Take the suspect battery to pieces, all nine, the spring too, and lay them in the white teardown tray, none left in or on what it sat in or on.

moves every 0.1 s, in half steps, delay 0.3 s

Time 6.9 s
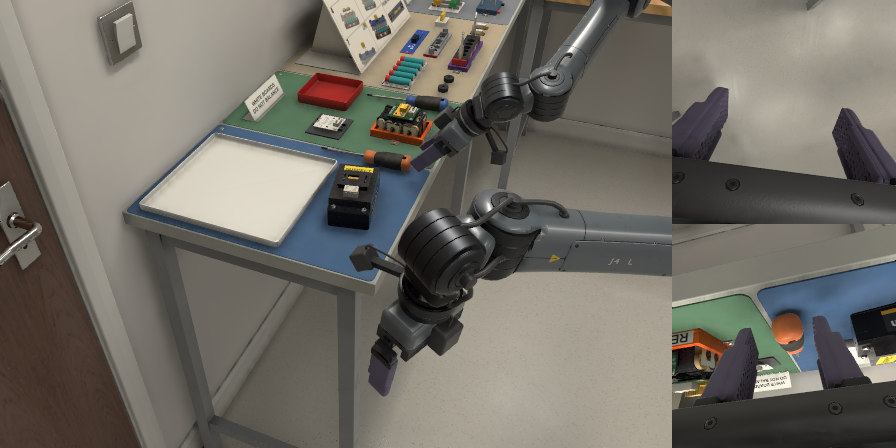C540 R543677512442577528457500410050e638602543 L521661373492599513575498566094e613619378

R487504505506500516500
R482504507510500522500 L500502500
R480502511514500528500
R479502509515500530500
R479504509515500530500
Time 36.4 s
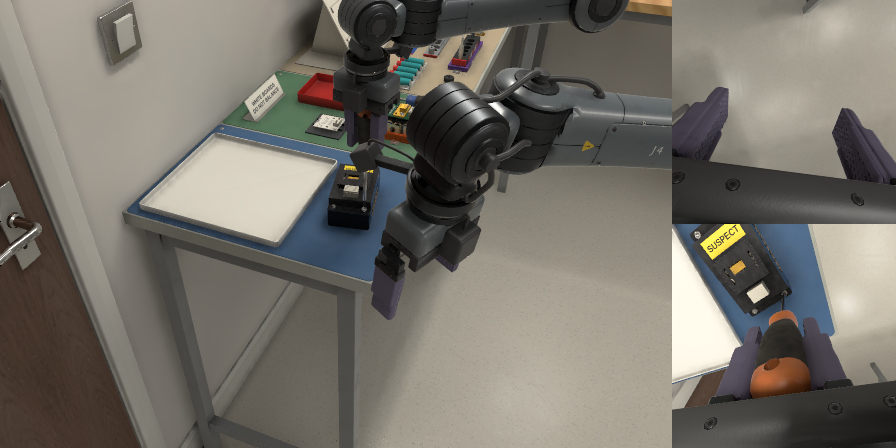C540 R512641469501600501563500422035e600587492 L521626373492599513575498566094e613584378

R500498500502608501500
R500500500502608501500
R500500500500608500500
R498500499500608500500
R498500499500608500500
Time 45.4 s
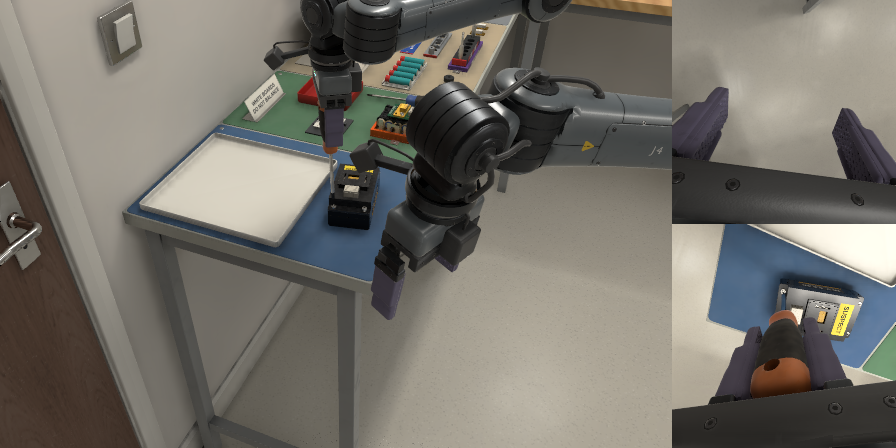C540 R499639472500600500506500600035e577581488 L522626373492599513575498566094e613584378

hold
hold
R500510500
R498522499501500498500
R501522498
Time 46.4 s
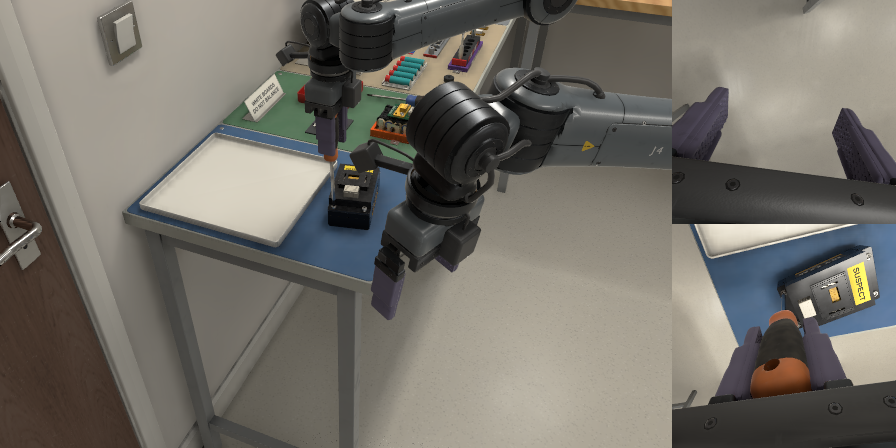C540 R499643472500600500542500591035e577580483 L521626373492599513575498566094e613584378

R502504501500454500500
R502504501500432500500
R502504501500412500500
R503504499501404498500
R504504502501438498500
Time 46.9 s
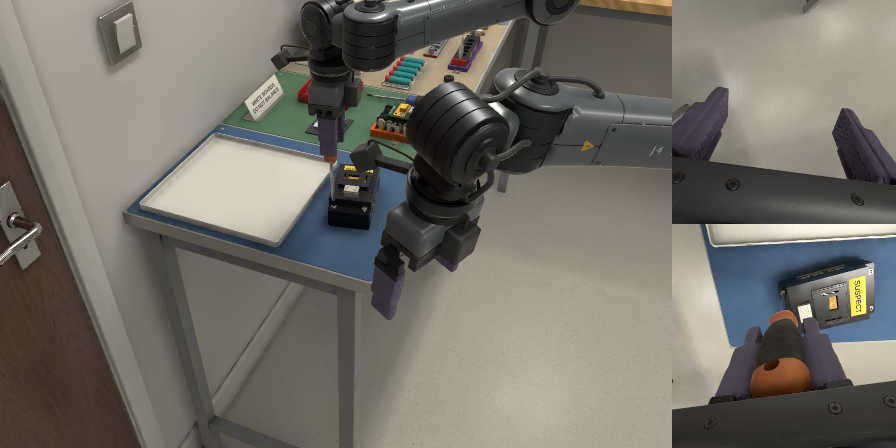C540 R499643472500600500515500599035e579582485 L521626373492599513575498566094e613584378

R504504502501478498500
hold
hold
R504504502500454500500
R504504502500408500500
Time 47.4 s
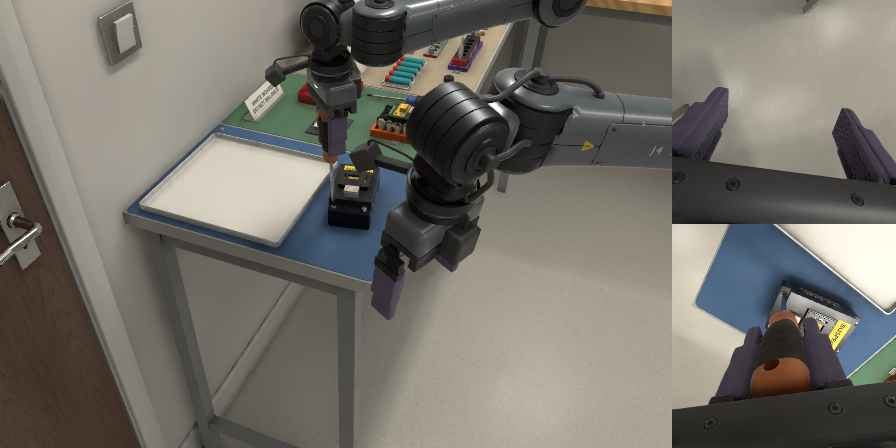C540 R498643472500600500462500593035e582583487 L521626373492599513575498566094e613584378

R504504502500394500500
R504504502503392499500
R504504502503392499500
R503504503503392499500
R501504503502392501500
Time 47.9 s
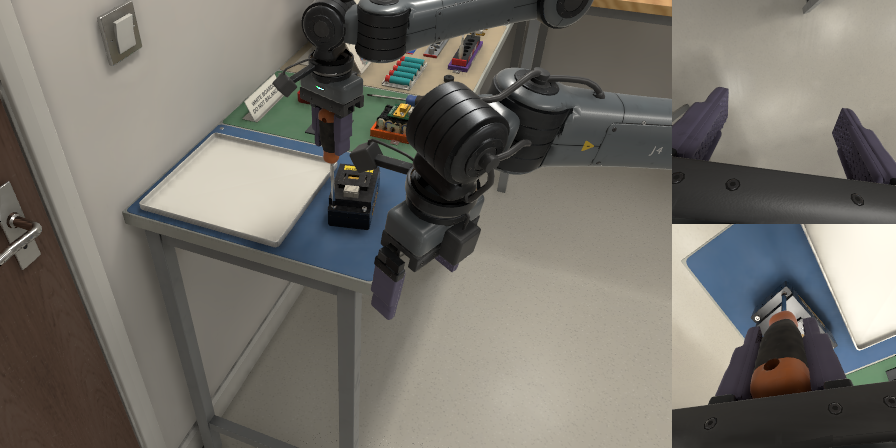C540 R499643472500600499414500552035e586584489 L521626373492599513575498566094e613584378

R501504503502390501500
R501504503502390501500
R501504503502392501500
R501504503500392500500
R501504503500392500500
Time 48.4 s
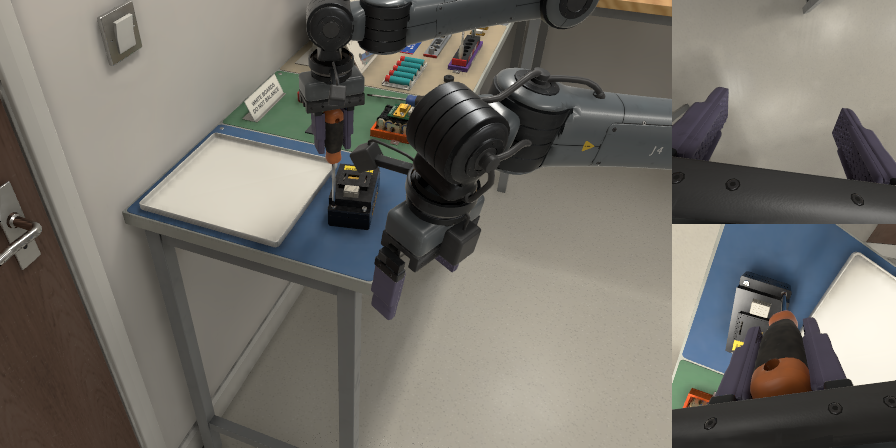C540 R499643472500600500412500453035e587585490 L522626373492599513575498566094e613584378

R502504501502390501500
R502504501502390501500
R502504501502392501500e482494506
R502504501502392501500
R499504502500392500500
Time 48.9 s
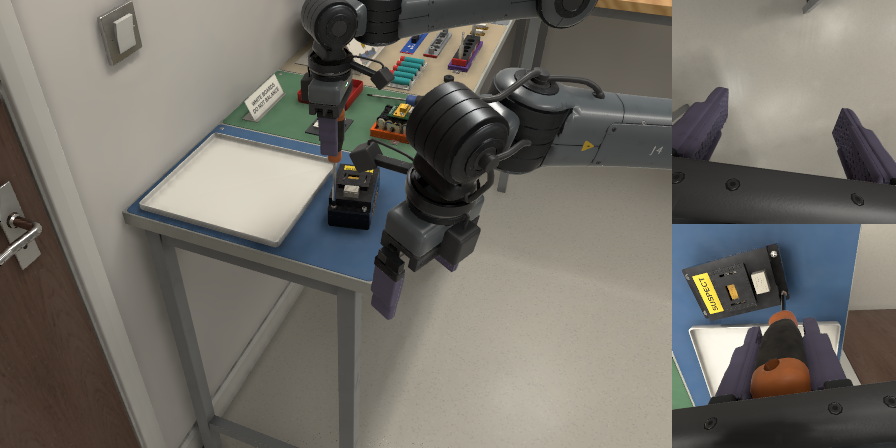C540 R499643472501600500505499400035e586584490 L521626373492599513575498566094e613584378

R500504500500392500500
R502504501502390501500
R502504501499390502500
R501504503500392500500
R502504501502392501500e477490519
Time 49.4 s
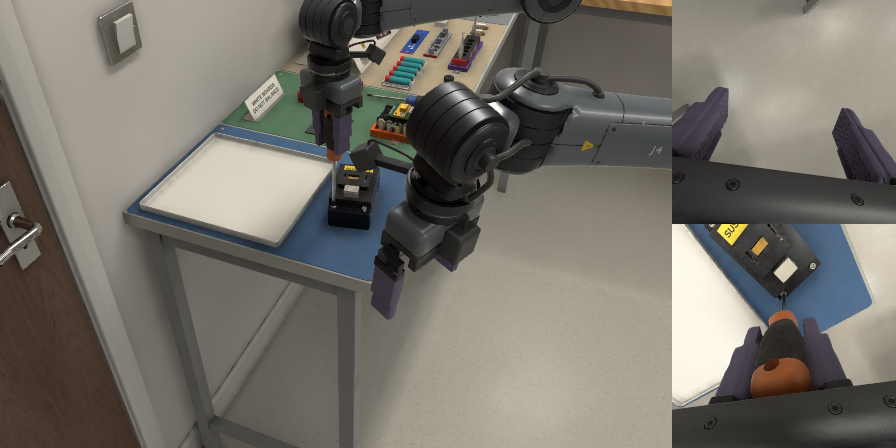C540 R499643472501600500583499444035e580582491 L521626373492599513575498566094e613584378

R502504501500390500500e490496513
R502504501500390500500e501502507
R502504501500392500500e504504506
R502504501500392500500e501502507
R502504501500392500500e499500508
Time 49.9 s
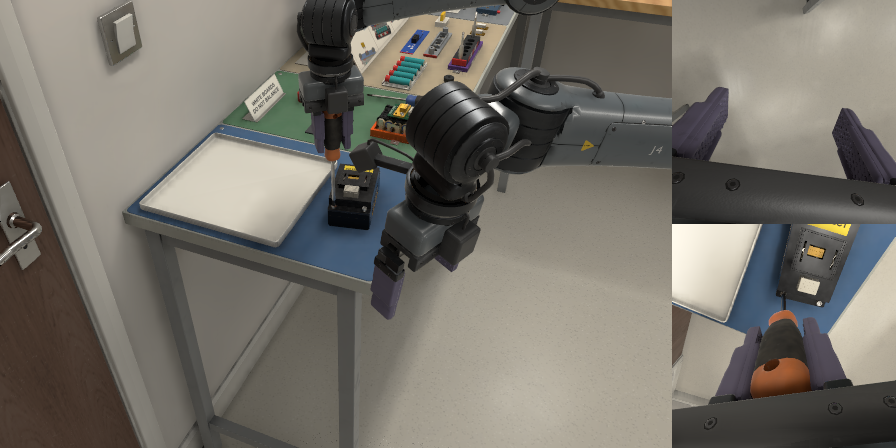C540 R499643472501600501590499543035e575580493 L521626373492599513575498566094e613584378

R502504501500392500500e501500507
R502504501500392500500e504502506
R502504501498398499500e503502503
R502504501498436499500
R502504501500478500500
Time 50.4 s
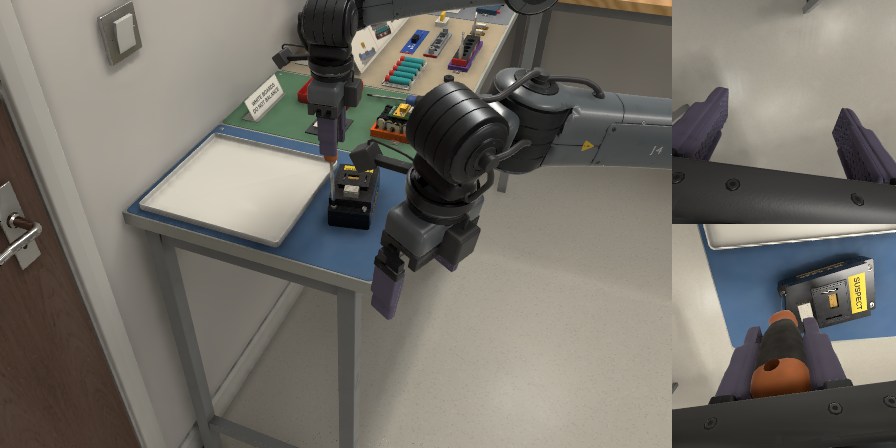C540 R499643472500600501511499599035e575580493 L521626373492599513575498566094e613584378

hold
hold
R502496501500508500500
R502490501500522500500
R500490500502558501500
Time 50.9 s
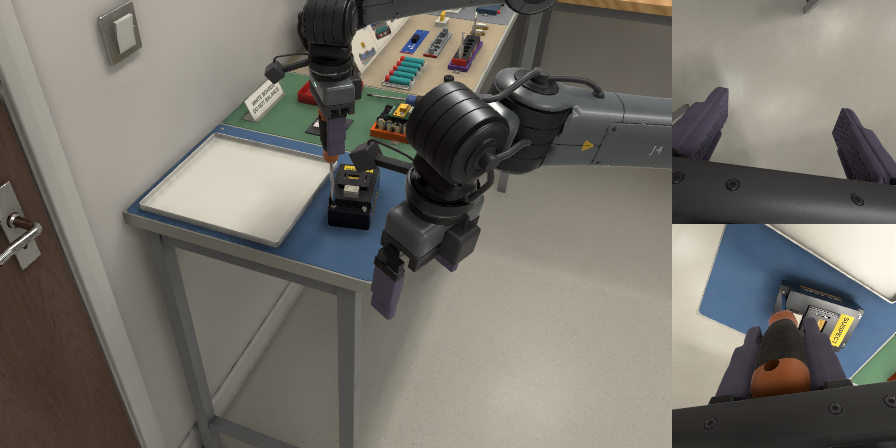C540 R499643472500600500473500596035e575580494 L521626373492599513575498566094e613584378

R497496501502592501500
R500500500500606500500
R500498500500608500500
R500500500502608501500
R500500500502608501500
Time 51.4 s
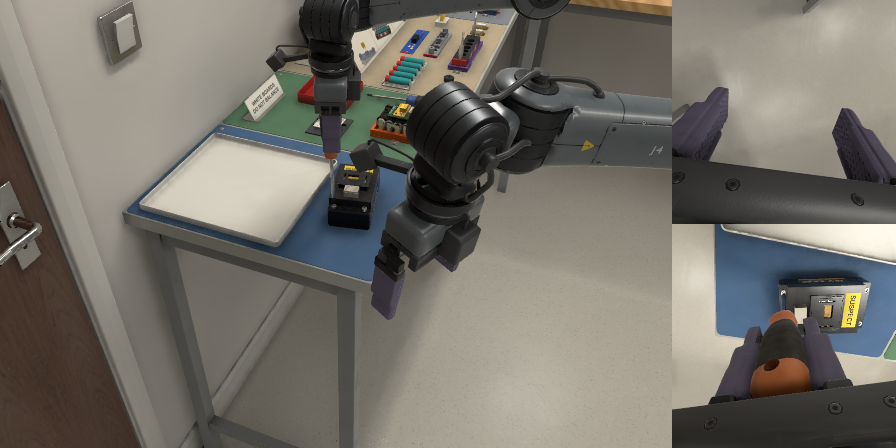C540 R499642472500600501526499597035e580582490 L522626373492599513575498566094e613584378

R502500501502608501500
R500498500499606502500
R500500500499606502500
R500500500500608500500
R500500500502608501500
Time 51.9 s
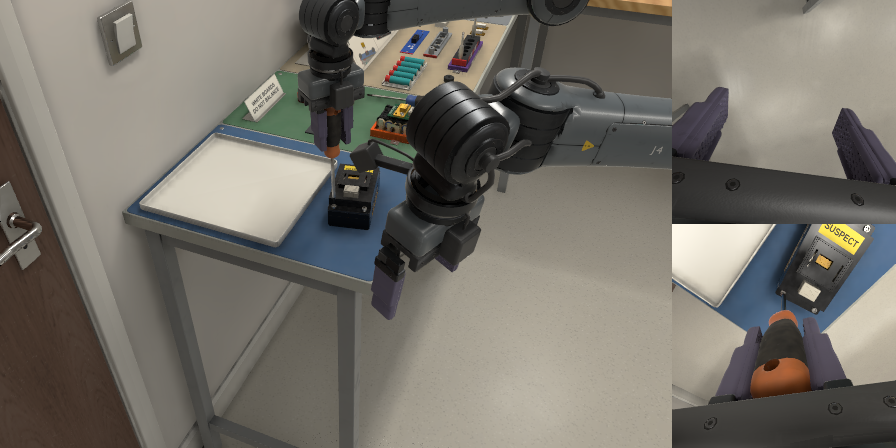C540 R499641472501600501597499526035e585584490 L521626373492599513575498566094e613584378

R500500500502608501500
R500500500500608500500
R498500499500608500500
R498500499500608500500
R500500500500608500500
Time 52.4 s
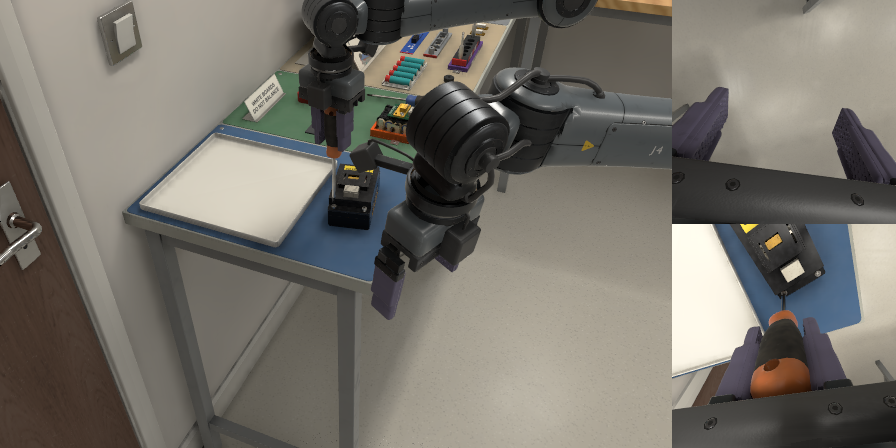C540 R499642472501600500564500423035e587585490 L522626373492599513575498566094e613584378

R500500500500608500500
R500500500502608501500
R499498502502608501500
R499498502500608500500
R500500500500608500500
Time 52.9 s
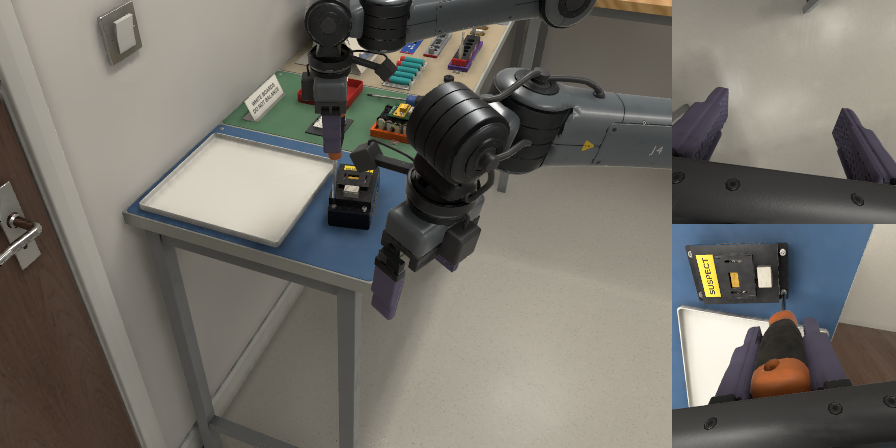C540 R499642472500600500465500406035e586584490 L521626373492599513575498566094e613584378

R501500498500608500500e476490485
R500500500500608500500
R498500499502608501500
R500500500502608501500e479492487
R500498500500608500500e490496493
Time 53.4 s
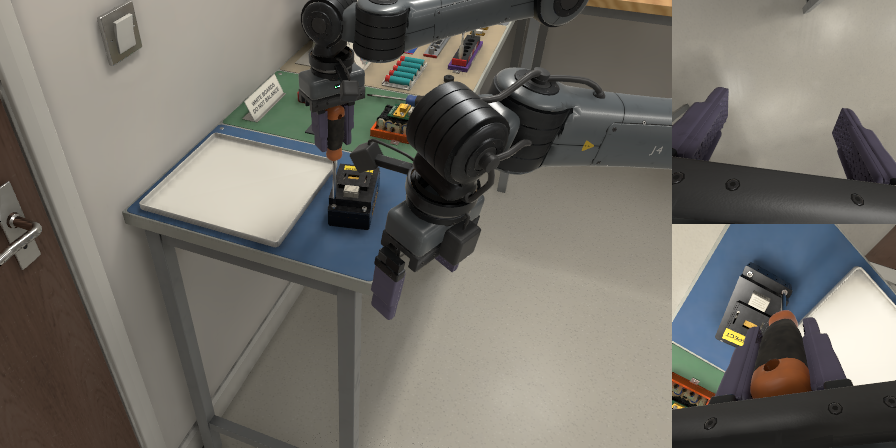C540 R499642472500600499401500484035e581582487 L521626373492599513575498566094e613583378

R500498500500608500500e497500501
R499500502500608500500e499500502
R500502500500608500500e498500499
R500502500500600500500e499500497
R500504500500562500500
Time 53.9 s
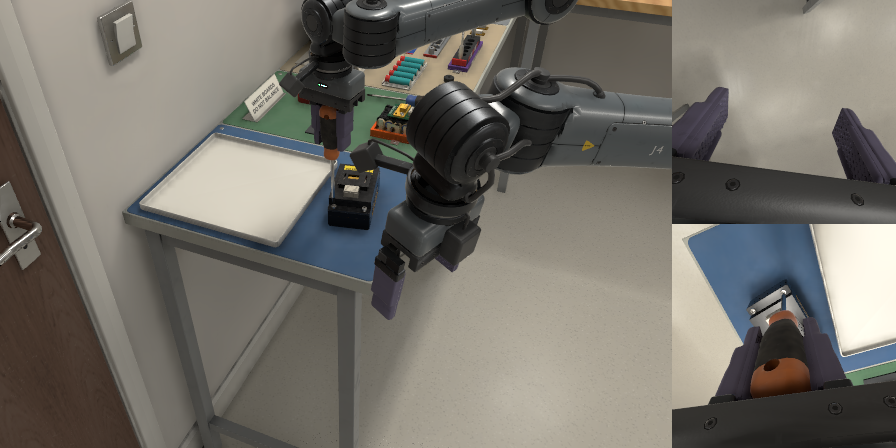C540 R499642472500600500436499577035e578581485 L522626373492599513575498566094e613584378

R500508500e507502494
R500508500500496500500
R502506501500478500500
R502504501500442500500
R502504501500406500500
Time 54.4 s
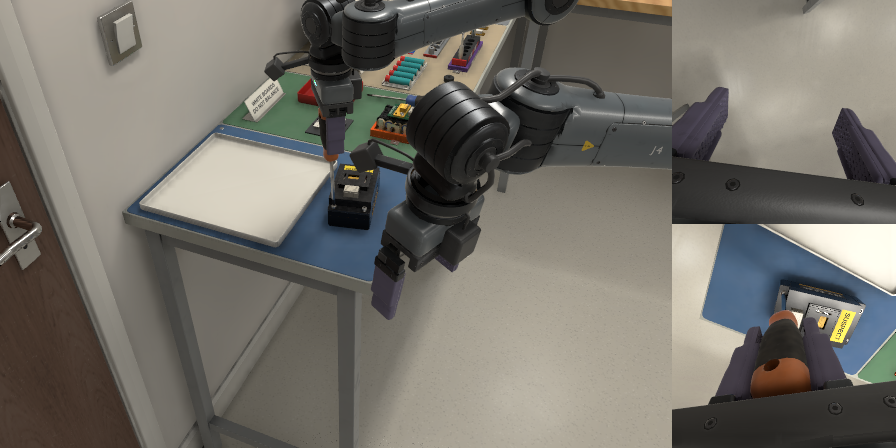C540 R499643472500600501479499598035e578581484 L521626373492599513575498566094e613584378

R504504502500392500500
R504504502503390499500
R502504501503390499500
R501504503503388499500
R501504503502388501500
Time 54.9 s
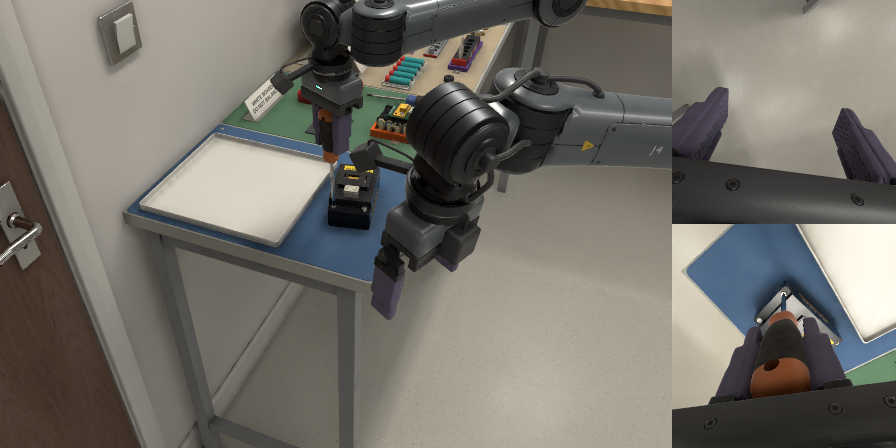C540 R499643472499600500419500559035e583583488 L521626373492599513575498566094e613584378

R503504503502390501500
R501504503502390501500
R501504503502388501500
R501504503500388500500
R501504503500390500500
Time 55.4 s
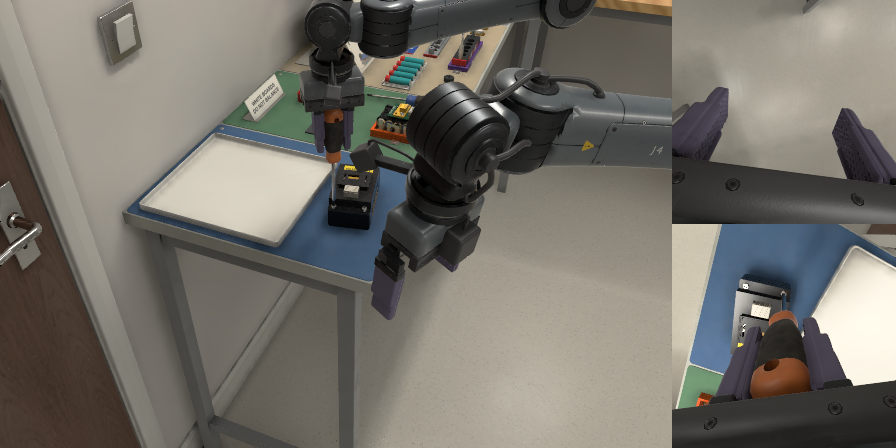C540 R499643472500600500408499460035e587585490 L521626373492599513575498566094e613584378

R500504500502390501500
R500504500502388501500
R500504500502388501500
R502504501502388501500
R502504501500388500500
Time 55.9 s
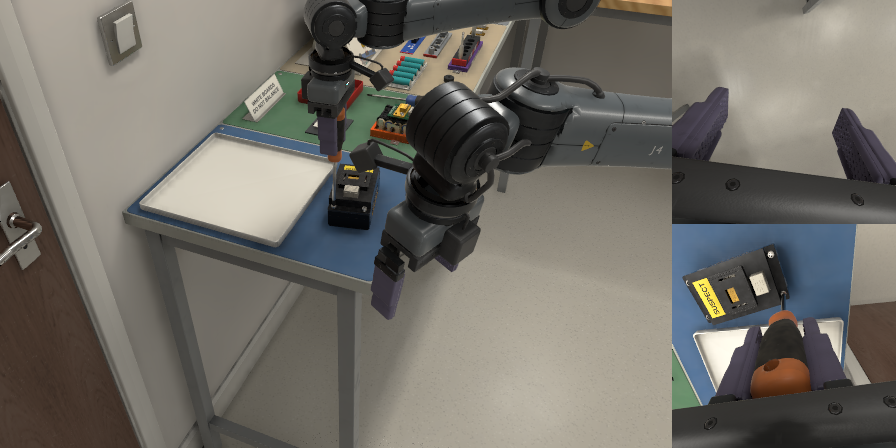C540 R499643472500600499499499400034e587585490 L521626373492599513575498566094e613584378

R501504503500390500500
R500504500500390500500
R500504500500388500500
R502504501499388502500
R502504501499390502500
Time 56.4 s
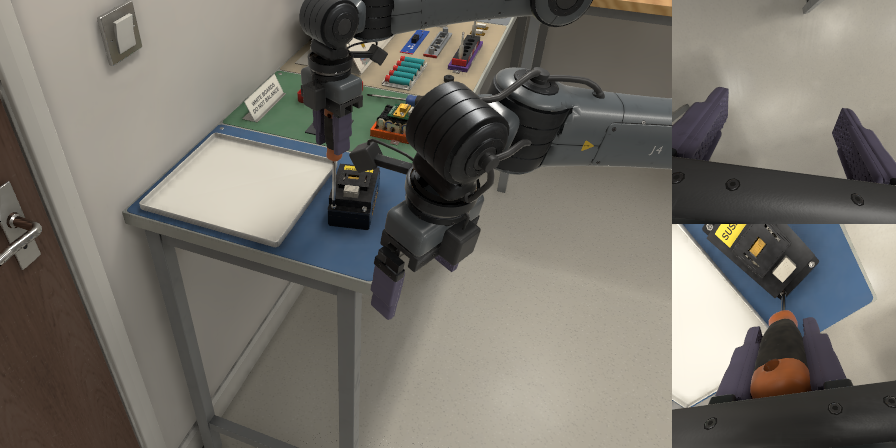C540 R499643472501600500586499449034e584583490 L521626373492599513575498566094e613584378

R502504501502388501500
R503504499502388501500
R502504501500390500500e479492513
R502504501500388500500e488496508
R502504501500388500500e495498507
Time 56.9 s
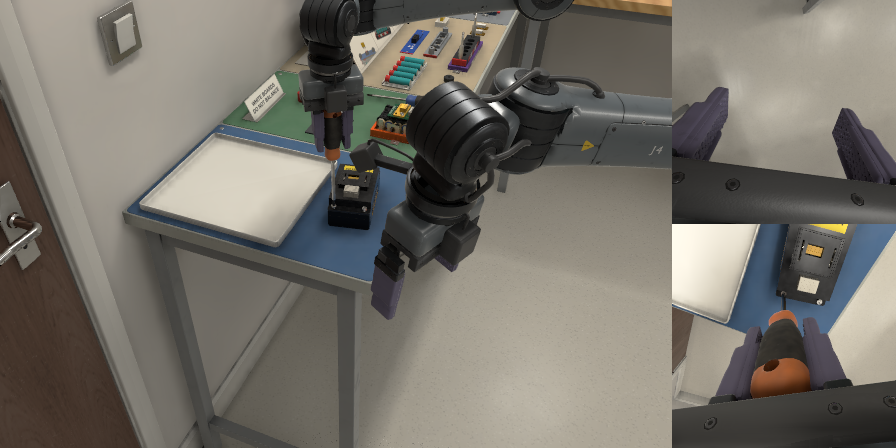C540 R499643472500600501587499549034e577581492 L521626373492599513575498566094e613584378

R502504501500388500500e500500504
R502504501500388500500e503500503
R502504501500398500500e503500503
R502504501500436500500
R502504501500476500500
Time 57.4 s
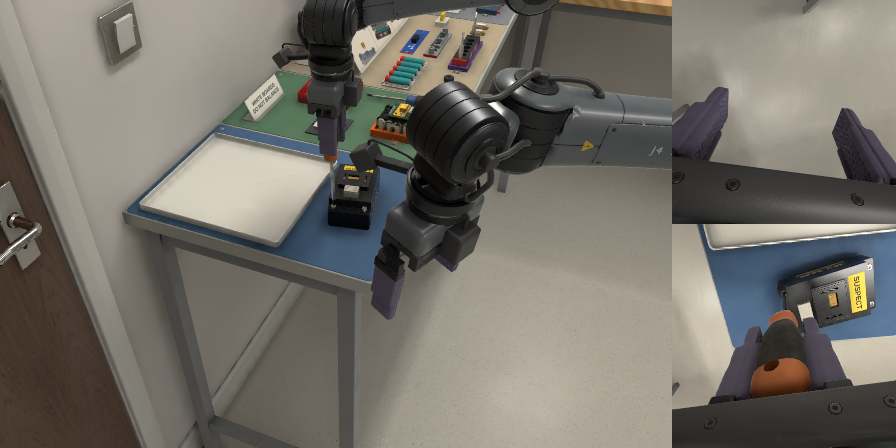C540 R499643472500600501511499599034e575581493 L521626373492599513575498566094e613584378

hold
hold
R502496501500508500500
R500490500500524500500
R499490502500558500500
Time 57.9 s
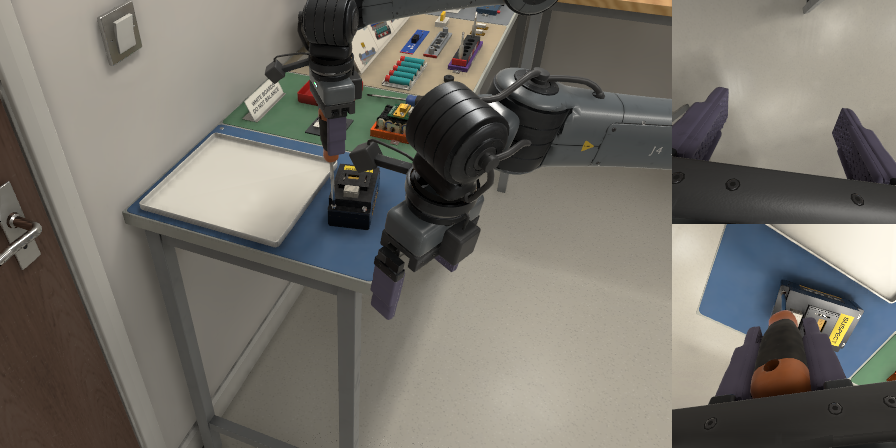C540 R499643472500600501473499596034e575580493 L521626373492599513575498566094e613584378

R497494501500590500500
R500500500500606500500
R500500500502608501500
R500500500502608501500
R501500498502608501500
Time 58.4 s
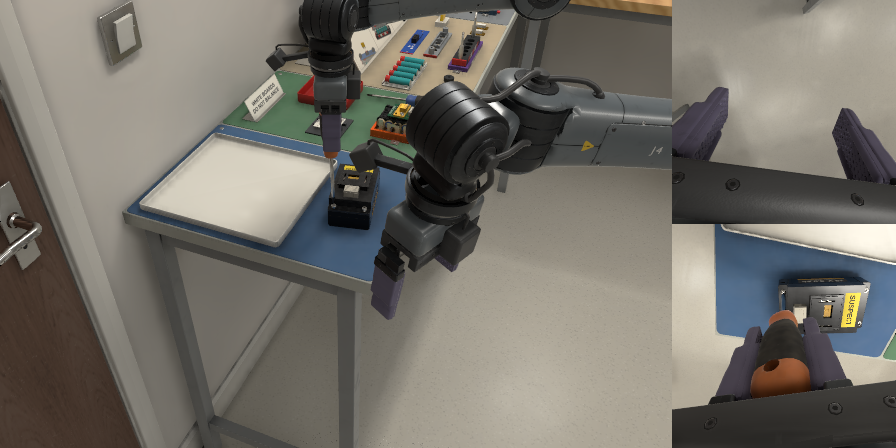C540 R499641472500600500536500593034e580582490 L522626373492599513575498566094e613584378

R501500498500608500500
R500498500499608502500
R500500500502608501500
R500500500502606501500
R499500502500606500500
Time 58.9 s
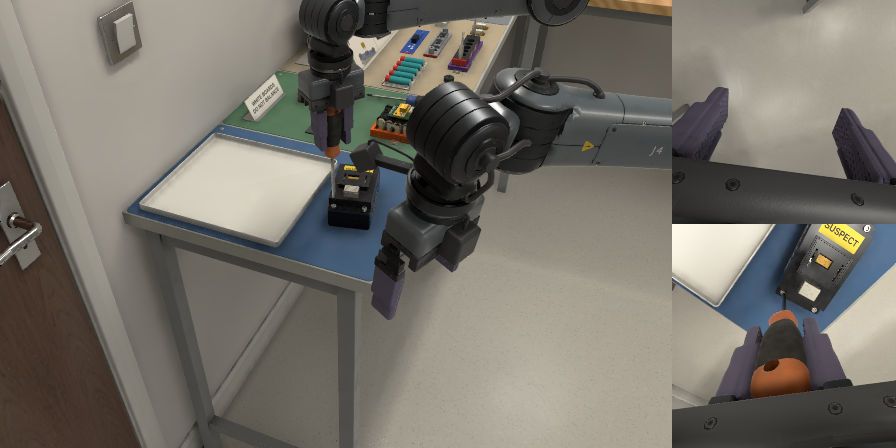C540 R499641472501600500597499526034e585584490 L522626373492599513575498566094e613584378

R500500500500608500500
R501500498500608500500
R500500500502608501500
R499500502502608501500
R499498502500608500500
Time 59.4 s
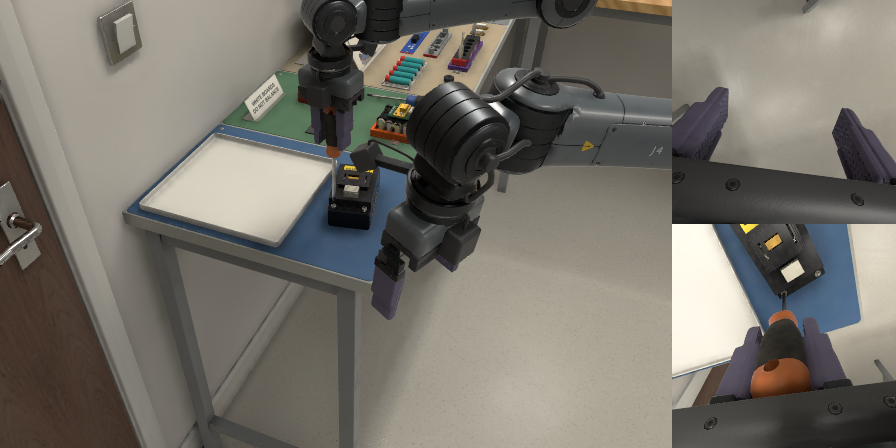C540 R499641472501600500564499423034e587585490 L521626373492599513575498566094e613584378

R500498500499608502500
R498500499502608501500
R500500500500608500500
R499500502500608500500e480492491
R500500500500608500500
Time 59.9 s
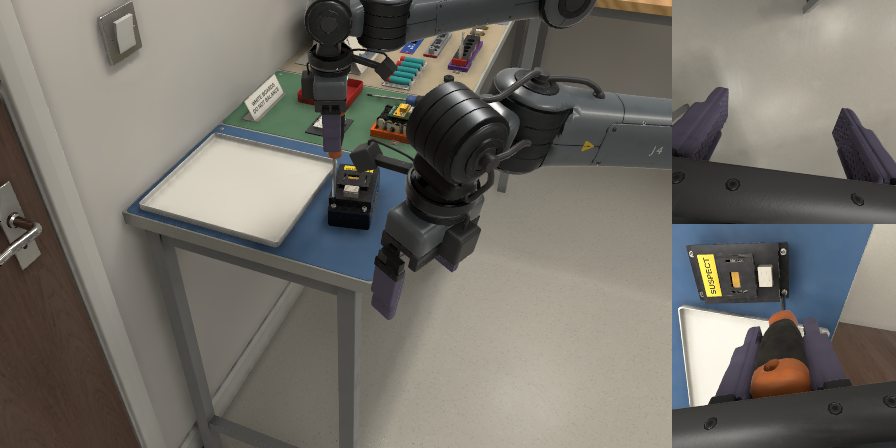C540 R499641472500600500475500403034e586584490 L522626373492599513575498566094e613584378

R498498499502608501500
R500500500502608501500
R500500500500608500500
R500500500500608500500
R500500500500608500500e488494493
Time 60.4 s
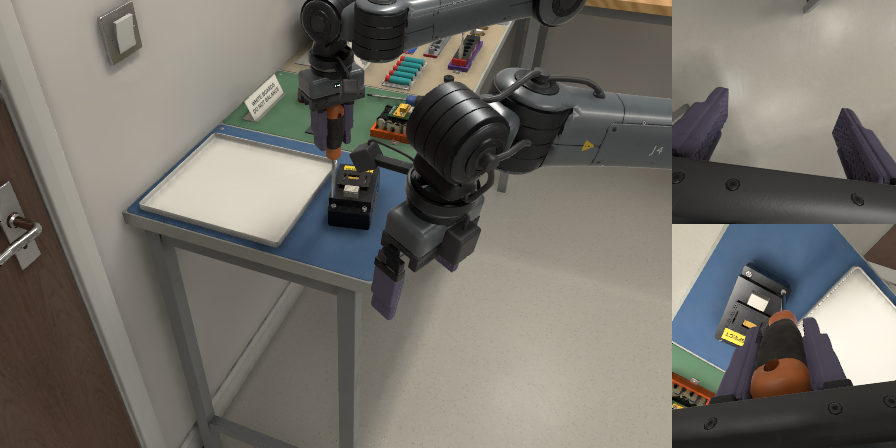C540 R499641472500600500404500473034e581582487 L521626373492599513575498566094e613584378

R500500500500608500500e499500502
R502500501500608500500e503502503
R500500500500608500500e500500500
R500500500500602500500e499498497
R500504500500564500500
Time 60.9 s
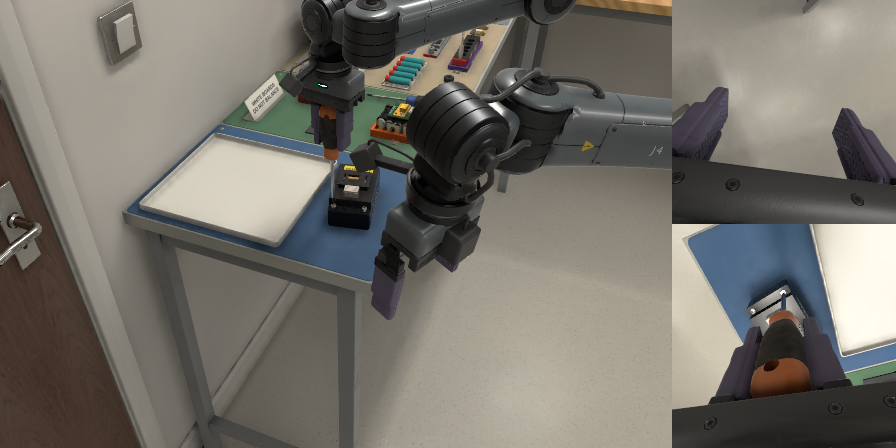C540 R499641472500600500436499577034e578581485 L522626373492599513575498566094e613584378

R500510500500520500500e505502493
R500508500500494500500e508506501
R502504501500476500500
R502504501500442500500
R502504501501408498500
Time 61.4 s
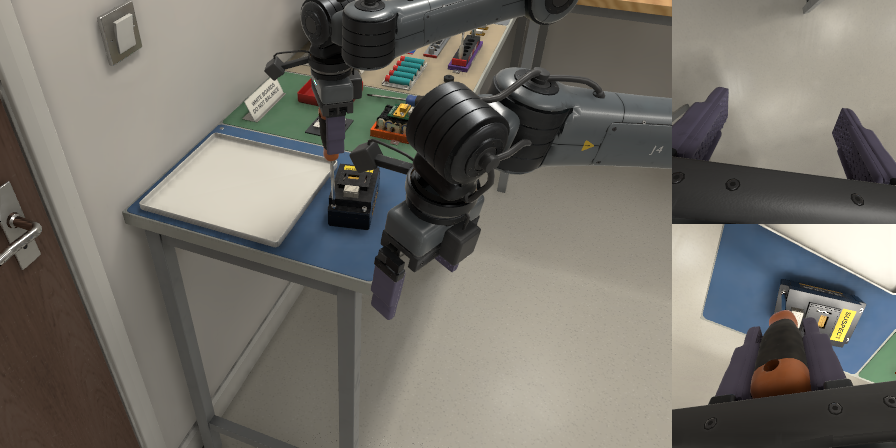C540 R499643472500600500477500597034e578581484 L522626373492599513575498566094e613584378

R502504501501392498500
R502504501502390501500
R502504501502390501500
R501504503502388501500
R501504503503388499500
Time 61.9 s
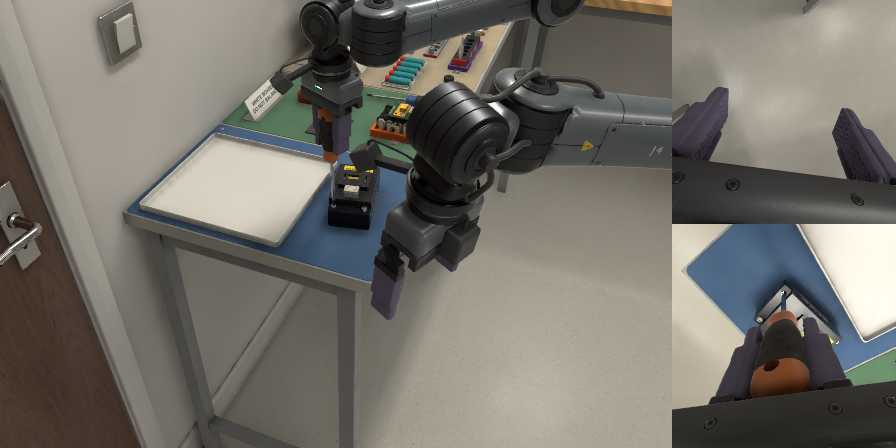C540 R499643472500600500419500559034e583583488 L521626373492599513575498566094e613584378

R501504503502390501500
R501504503502390501500
R501504503502390501500
R499504502502388501500
R499504502502388501500
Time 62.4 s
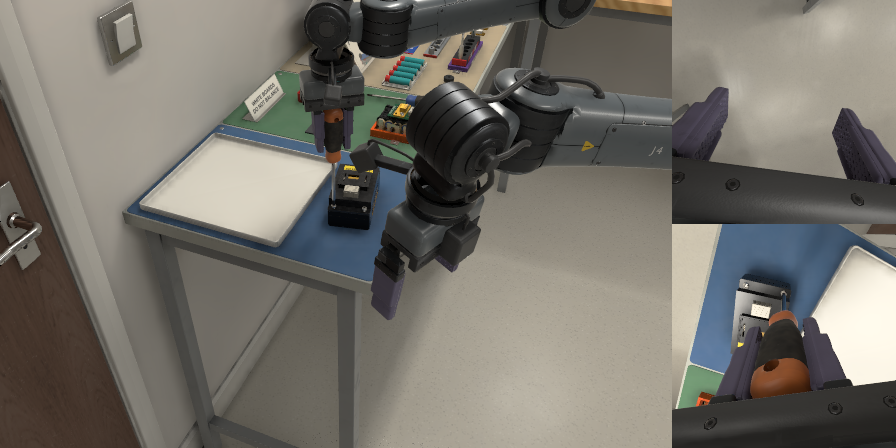C540 R499643472500600500408500460034e587585490 L521626373492599513575498566094e613584378

R499504502502390501500
R502504501500390500500
R502504501500388500500
R500504500502388501500
R500504500502390501500
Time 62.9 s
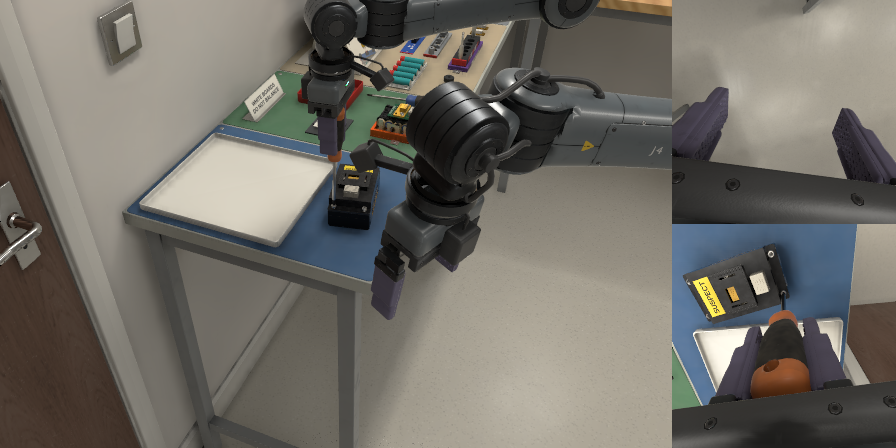C540 R499643472500600499489499401034e587585490 L521626373492599513575498566094e613584378

R502504501500390500500
R502504501500390500500
R500504500502388501500
R502504501502388501500
R502504501500390500500
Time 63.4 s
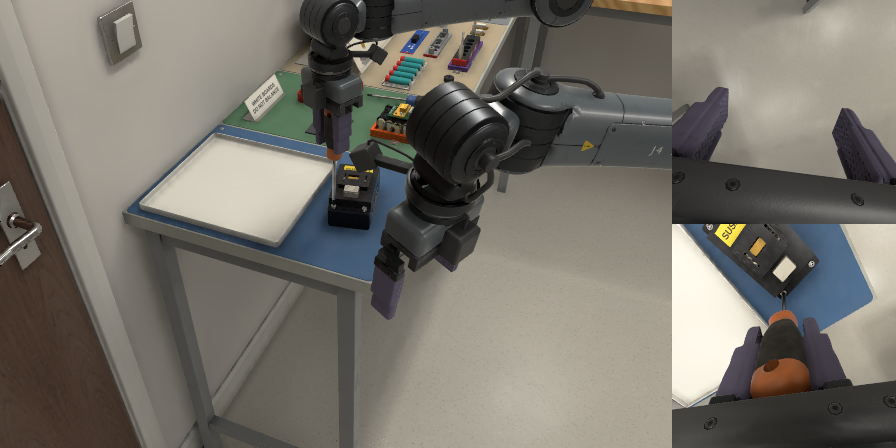C540 R499643472501600499580499441034e584584490 L521626373492599513575498566094e613584378

R502504501500390500500
R502504501500388500500
R502504501500388500500
R502504501500390500500e486494512
R502504501500390500500e502500505
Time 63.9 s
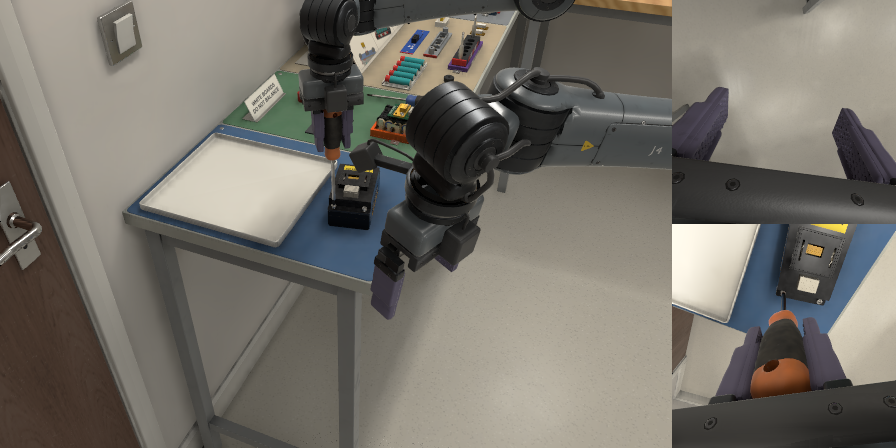C540 R499643472501600500587499550034e577581491 L521626373492599513575498566094e613584378

R503504499500390500500e505502504
R502504501501388498500e502502501
R502504501500396500500e501502503
R502504501500436500500
R502504501500476500500
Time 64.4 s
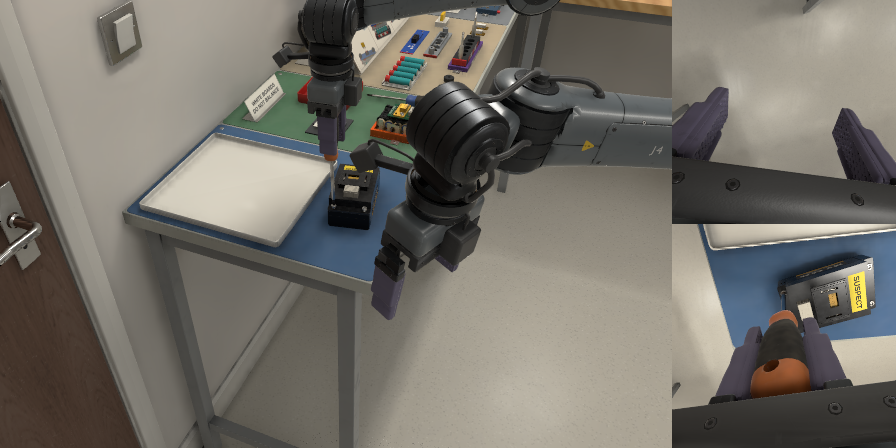C540 R499643472500600501501499600034e576581493 L521626373492599513575498566094e613584378

hold
hold
R502496501500510500500
R500490500500524500500
R499490502500558500500
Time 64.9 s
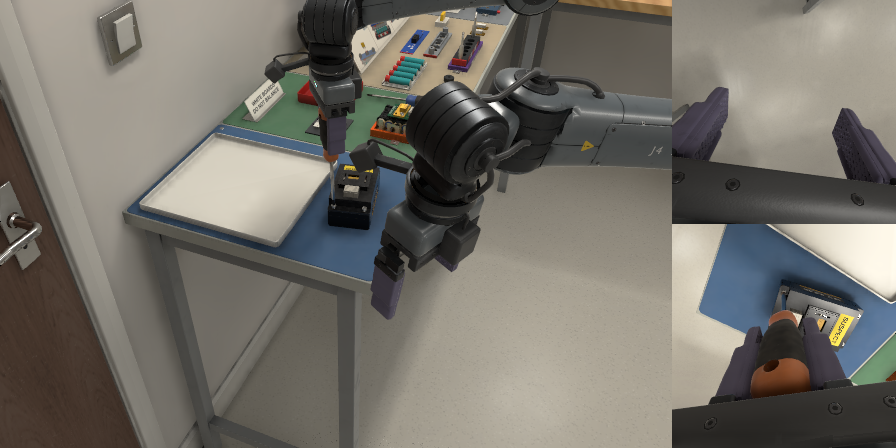C540 R499643472500600500472500596034e575580493 L521626373492599513575498566094e613584378

R497494501500592500500
R501500498502604501500
R501500498502608501500
R500500500500608500500
R500500500500608500500
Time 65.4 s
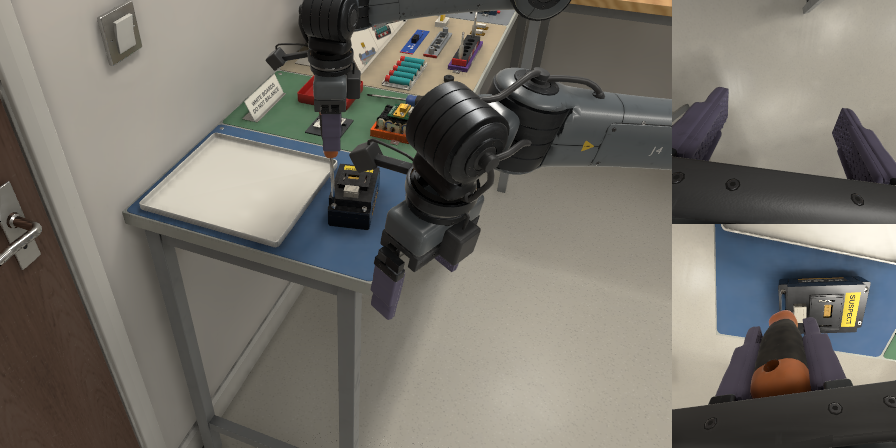C540 R499641472500600500525500597034e580582490 L522626373492599513575498566094e613584378

R500500500502608501500
R500498500502608501500
R500500500501608503500
R500500500499608502500
R499500502500608500500
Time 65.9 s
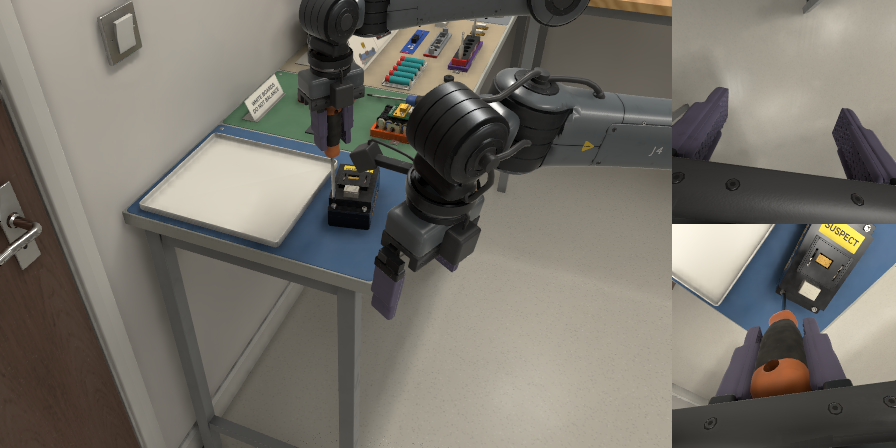C540 R499641472501600501599499516034e585584490 L522626373492599513575498566094e613584378

R498500499500608500500
R500500500500608500500
R502500501500608500500
R500500500502608501500
R498500499502608501500
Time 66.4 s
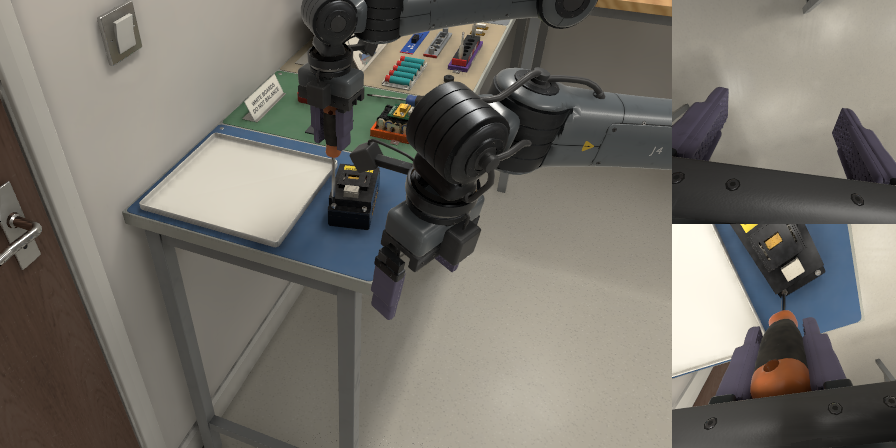C540 R499641472500600500563500423034e587585490 L521626373492599513575498566094e613584378

R497498501500608500500
R499498502500608500500
R500500500500608500500
R500500500500608500500e480492491
R500500500500608500500
